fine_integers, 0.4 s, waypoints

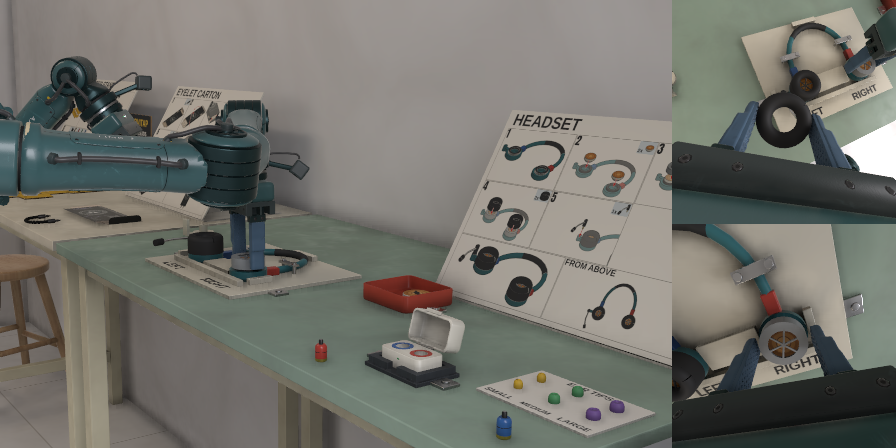R 541 -172 40, 1 -1 -100, -33 -94 1, 60. L 540 63 144, 42 -44 -79, -72 -70 0, 58. Camera -391 -1225 349, 72 67 -18, 68 -73 1
54084,-17154,3988,30896,-5244,126,5987,53993,6253,14369,25415,-10760,8611,5790

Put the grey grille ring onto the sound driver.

54090,-17155,4082,30083,8672,73,5987,53996,6254,14365,25414,-10760,8610,4898
